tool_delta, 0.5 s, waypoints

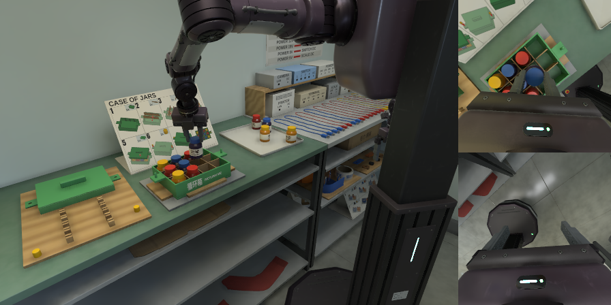R 636 544 1051, 0 100 0, 99 0 15, 110. L -134 386 929, 3 94 35, 99 0 -11, 37. Base. Camera 1349, -2 43 90, 100 4 0

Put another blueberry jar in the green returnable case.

R500500500 L486500537500500500464 B500500500
